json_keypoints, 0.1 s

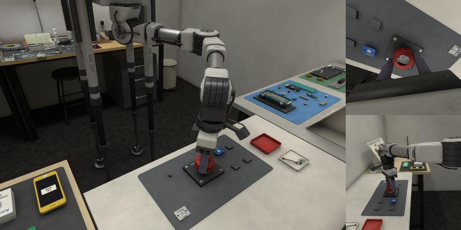R 848 -17 45, 0 1 -100, 67 -74 0, 55. Camera 1180 -348 487, -71 46 -54, 52 85 4
{"arm": {"points": [847.0, -18.1, 164.7, 822.4, 10.5, 44.8, 872.7, -45.2, 44.6]}}

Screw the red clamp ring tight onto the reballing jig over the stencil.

{"arm": {"points": [847.6, -18.6, 163.9, 839.4, 14.9, 44.3, 855.9, -49.6, 43.5]}}
